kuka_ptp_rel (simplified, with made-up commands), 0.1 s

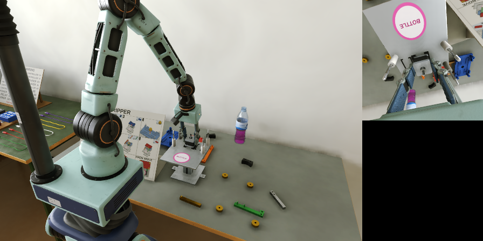R joints 11 15 -20 134 36 22 -61, 396 -160 179, 27 1 -96, 0 100 1, 41. Torso joints 372. Base. Camera -459 -486 743, 81 35 -46, 40 -92 0

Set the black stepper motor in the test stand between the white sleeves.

PTP_REL {A1 0.45, A2 0.01, A3 0.22, A4 0.19, A5 0.31, A6 -0.15, A7 -0.57}
GRIP(30.6)
